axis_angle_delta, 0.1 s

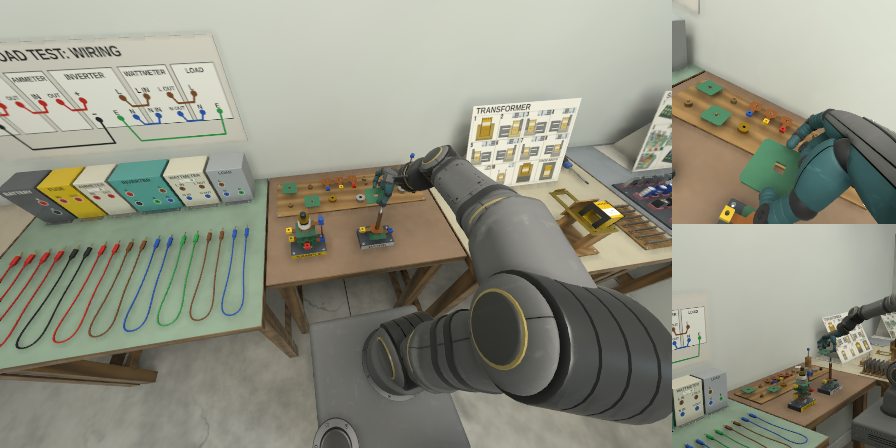R 424 -35 182, 4 38 -92, 99 -11 0, 32, tips 13 9 93, 13 70 94, 5 38 53. Base. Head -10 52. Camera 13 145 613, 61 -11 -79, -17 -99 0

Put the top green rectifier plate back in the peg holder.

position: 3.4 3.8 0.9; rotation: 0.00 0.00 -1.00 12.5; gripper: 1.7; thumb: 0.0 0.5 -0.1; index: 0.1 -0.5 -0.1; middle: 0.0 0.0 0.0
base: 0.0 0.0 0.0
